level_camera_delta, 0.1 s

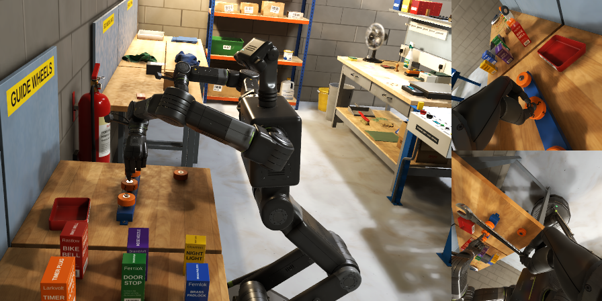R -144 558 1871, 10 0 -99, 0 100 0, 0, tips 16 39 123, 17 49 125, 6 45 63, -10 43 56, -22 42 51. L -259 694 1471, -1 100 0, -8 0 100, 2, tips 16 -35 124, 16 -58 125, 7 -45 63, -10 -43 56, -22 -42 51. Base. Camera 782, 4 36 93, 100 -10 0

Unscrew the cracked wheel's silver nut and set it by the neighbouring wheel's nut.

R500500500500500500500t503529486i506471483m500500500r500499500l500500500 L501497488500502500498t501489496i501511496m500500500r500500500l501501500 B500500500
